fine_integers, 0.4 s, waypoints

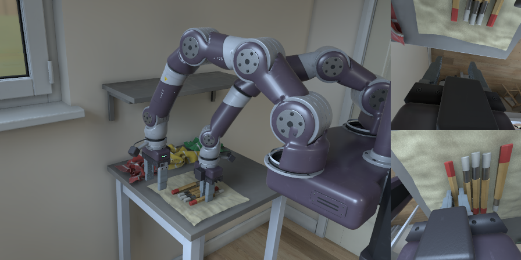R 414 106 796, -1 0 -100, 100 -4 -1, 16. L 494 264 872, 0 0 -100, -100 5 0, 66. Base. Camera -284 803 1407, 70 -63 -35, -66 -75 5
41405,10649,79627,-22680,-21711,98,1611,49413,26407,87246,21699,-22700,-54,6586,0,0,0

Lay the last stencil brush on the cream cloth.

40587,10678,79975,-22680,-21713,97,1055,49411,26413,87246,21705,-22708,-62,6586,-12,-6,0
